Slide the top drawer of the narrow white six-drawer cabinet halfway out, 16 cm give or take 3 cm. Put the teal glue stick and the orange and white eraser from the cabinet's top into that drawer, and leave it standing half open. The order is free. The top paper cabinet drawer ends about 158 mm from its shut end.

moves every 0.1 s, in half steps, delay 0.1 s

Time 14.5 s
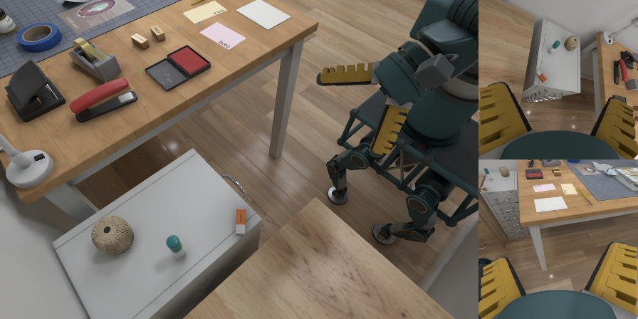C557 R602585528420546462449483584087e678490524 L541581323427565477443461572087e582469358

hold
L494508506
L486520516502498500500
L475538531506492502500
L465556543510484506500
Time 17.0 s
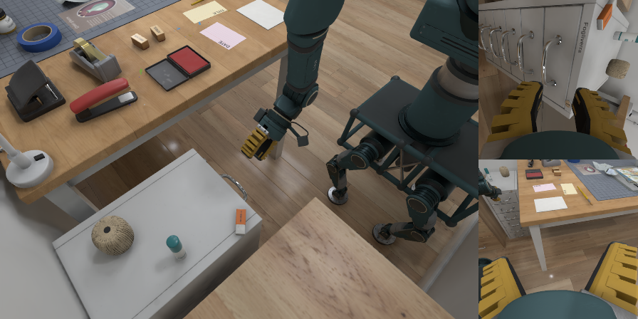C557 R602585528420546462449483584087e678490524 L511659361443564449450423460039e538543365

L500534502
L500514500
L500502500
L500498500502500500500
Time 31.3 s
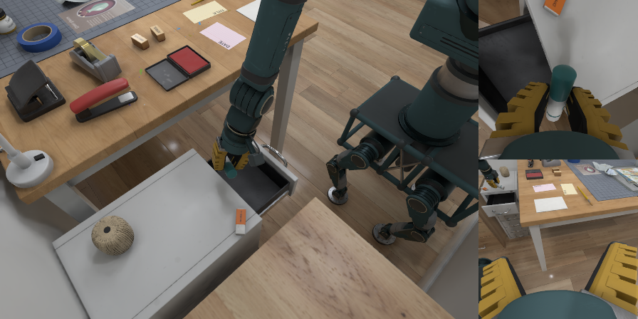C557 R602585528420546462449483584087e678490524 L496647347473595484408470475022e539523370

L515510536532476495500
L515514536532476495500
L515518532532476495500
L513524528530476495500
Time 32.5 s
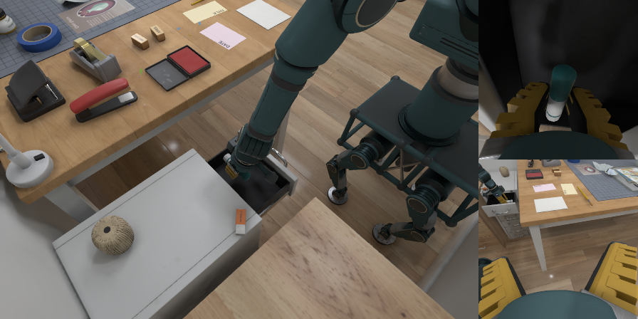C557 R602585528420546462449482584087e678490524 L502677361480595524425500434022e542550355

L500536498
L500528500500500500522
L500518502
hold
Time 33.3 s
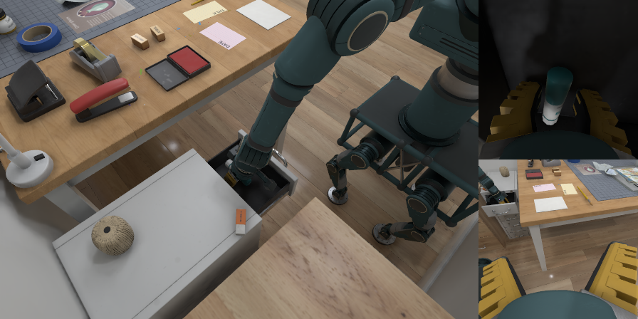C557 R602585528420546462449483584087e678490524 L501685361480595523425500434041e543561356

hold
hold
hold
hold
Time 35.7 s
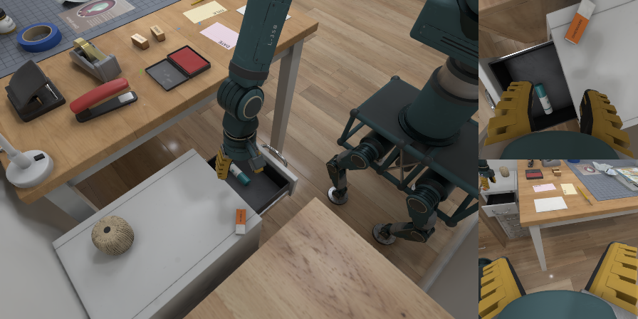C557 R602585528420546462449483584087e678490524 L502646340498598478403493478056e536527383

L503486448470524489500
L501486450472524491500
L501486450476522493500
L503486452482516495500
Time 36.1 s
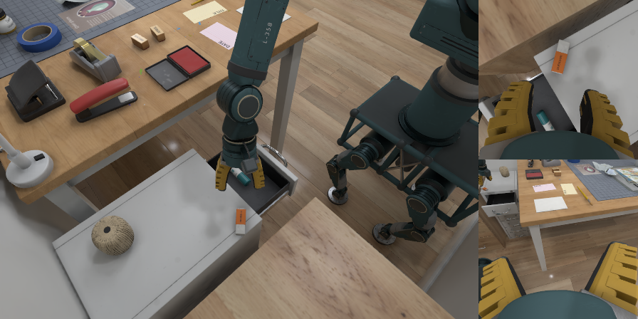C557 R602585528420546462449483584087e678490524 L502643329499591459400497497056e535531390

L501488460488510496500
L501492476
hold
L500500500500500500500
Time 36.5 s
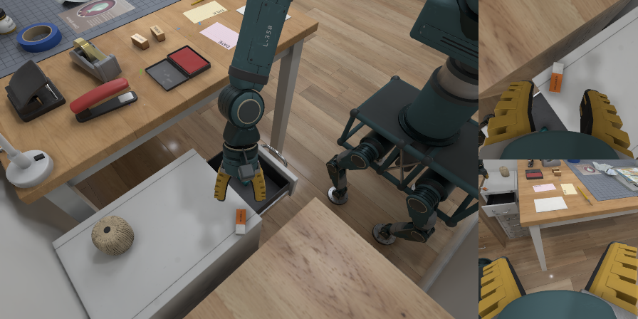C557 R602585528420546462449483584087e678490524 L503640322498588453400500503056e535533391

hold
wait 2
L502516492
L502532484
L501552474500502500500
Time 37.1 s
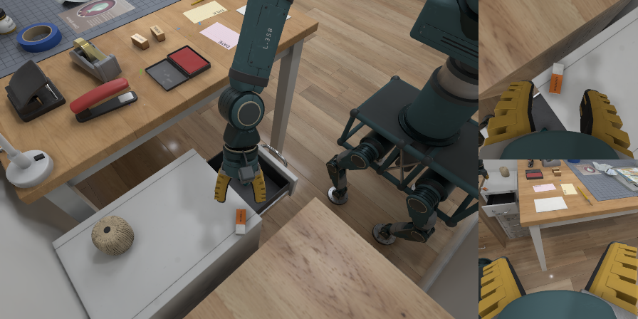C557 R602585528420546462449483584087e678490524 L503643321499588453400500503056e535534390

L499562470
L501560474500502500500
L500546484
L500532490
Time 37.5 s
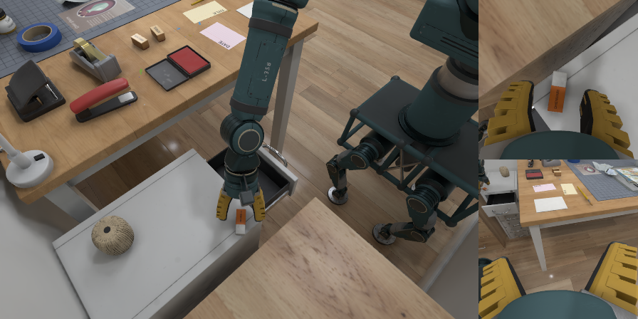C557 R602585528420546462449482584087e678490524 L503654316498588453400500504056e535545384

L500526494
L500516496
hold
hold
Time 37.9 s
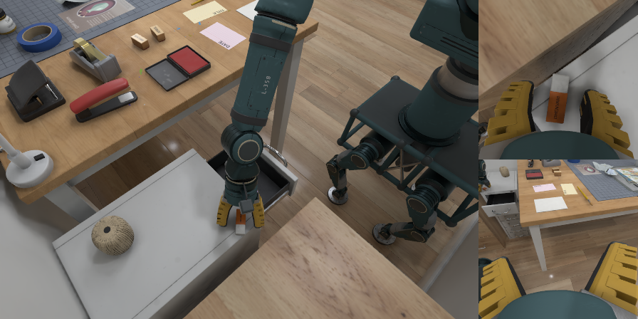C557 R602585528420546462449482584087e678490524 L503659315498588453400500505056e535551382

L500500500500500500460
L500500500500500500460
L500500500500500500460
L500500500500500500460
L500500500500500500471
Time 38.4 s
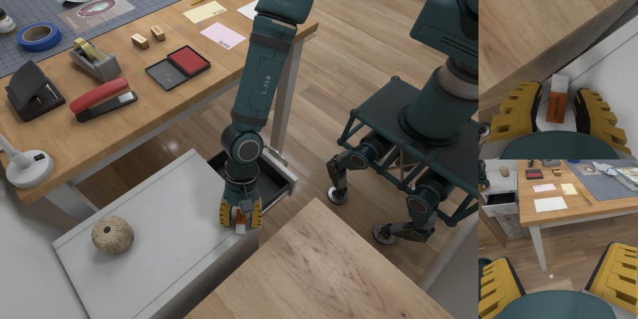C557 R602585528420546462449483584087e678490524 L503659315498588453400500505029e535551382

hold
hold
hold
L502502502
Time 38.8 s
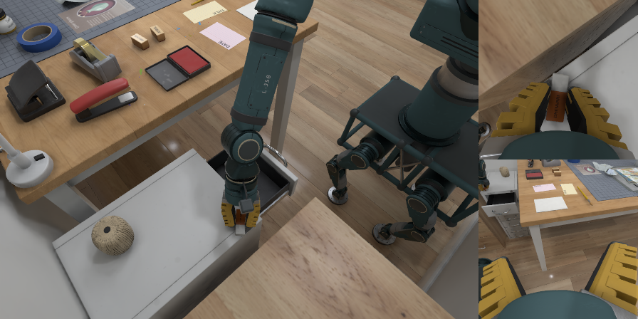C557 R602585528420546462449483584087e678490524 L503658315498588453400500505018e535551382

L502488504
L500472508
L498462510e496466516
L500464508e496472516
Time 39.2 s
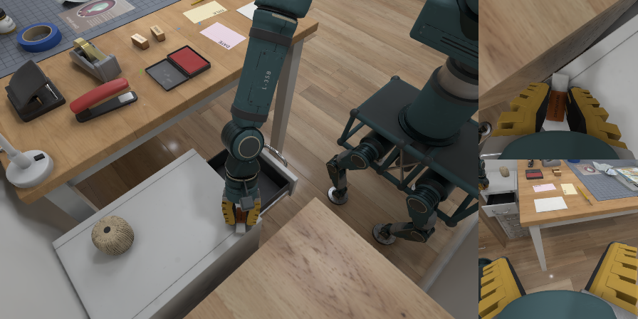C557 R602585528420546462449483584087e678490524 L503656316498588453400500505018e535547383

L500478504
hold
hold
hold
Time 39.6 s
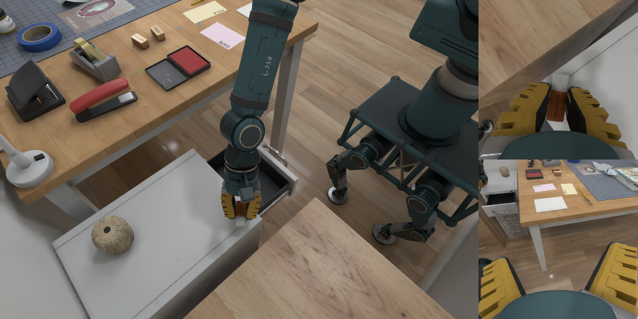C557 R602585528420546462449482584087e678490524 L503651317498588453400500505018e535543385

L508498518500498500500
L517496540500492500500
L526494567500480500500
L534496585500470500500
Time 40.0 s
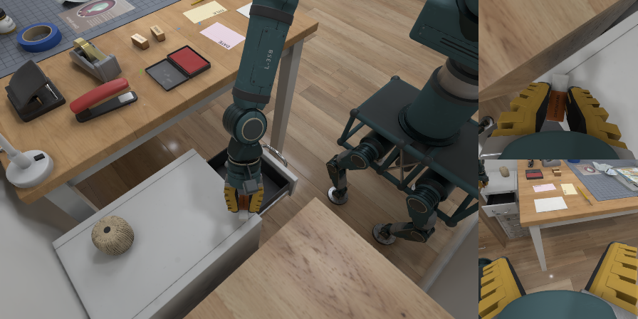C557 R602585528420546462449482584087e678490524 L505650322500588453400500501018e535542389

L537516593500464500500
L536540585498462498500
L526574559500466498500
L513600532500474500500e512604514
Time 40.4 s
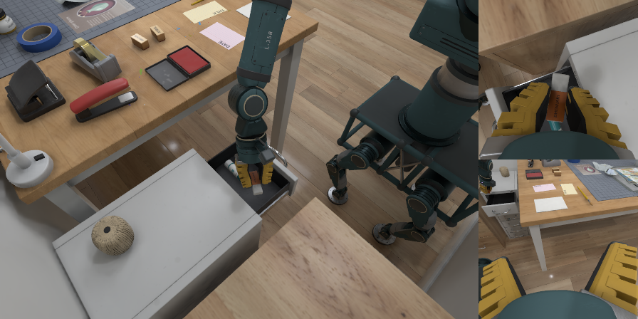C557 R602585528420546462449482584087e678490524 L513655340512588454403500475018e536545405

L504608508500486500500e516610492
L502602502e520600483
L502580500e517576482
L500558500e516554486
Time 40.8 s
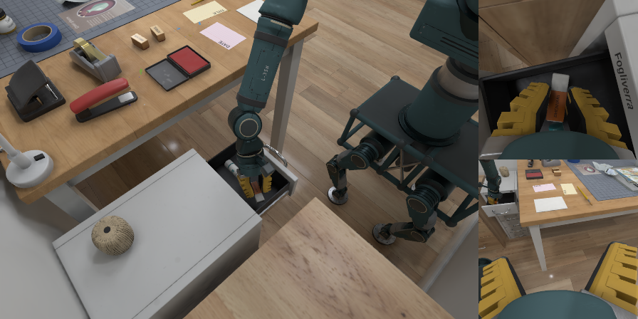C557 R602585528420546462449483584087e678490524 L514677343516588455406500467018e539566406

L498538500e512536488
L500528500502500500529e510528490
L498516500e506516494
Le502506498
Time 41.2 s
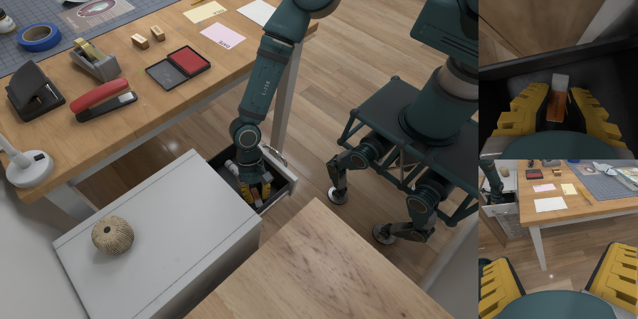C557 R602585528420546462449483584087e678490524 L514684343516588456406501467018e542575403

L500502500
hold
hold
hold
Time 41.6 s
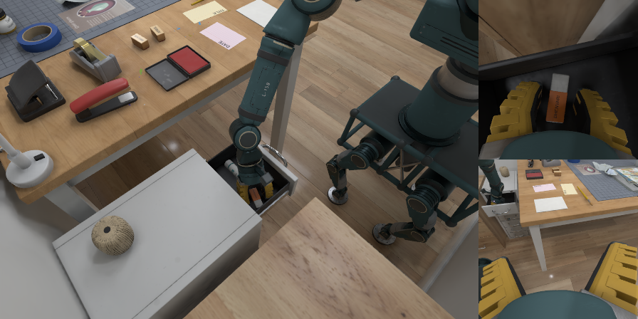C557 R602585528420546462449483584087e678490524 L513685343516588456406500467041e542576403

hold
L500484500
L500464500
L498438500
L500420500
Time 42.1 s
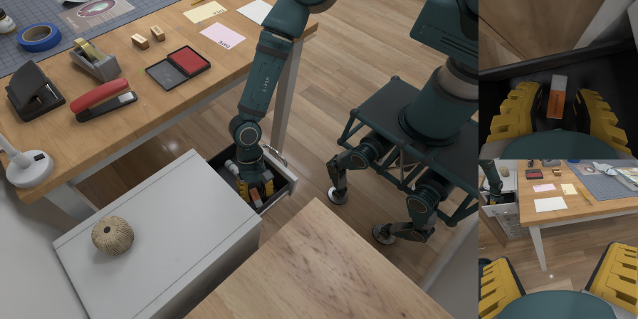C557 R602585528420546462449483584087e678490524 L513680343516588456406500467041e541573404

L500406500
L502402502
L506398506
L512400510498500500540
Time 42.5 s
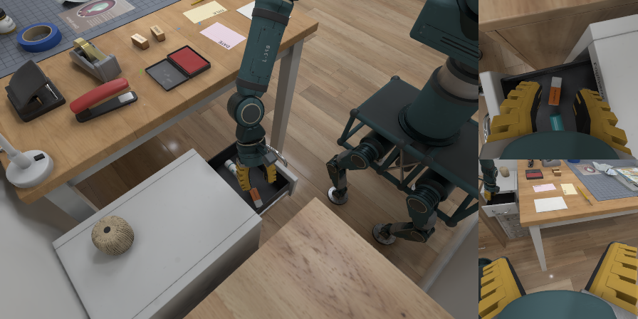C557 R602585528420546462449483584087e678490524 L514660343516588456406500467041e537554408

L518404515498500500540e505414532
L523418519500500498540e511424534
L521438519500500498539
L514460512
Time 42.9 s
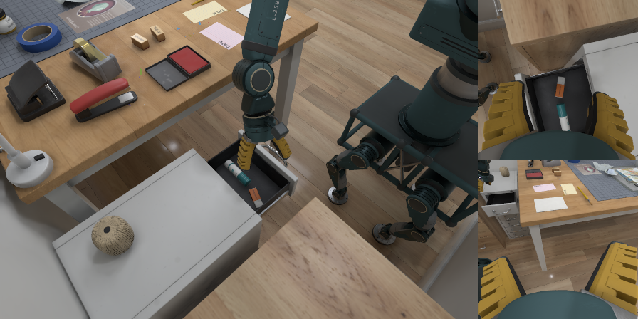C557 R602585528420546462449483584087e678490524 L518641346515588456406500467080e538535414

L508482506
hold
hold
hold
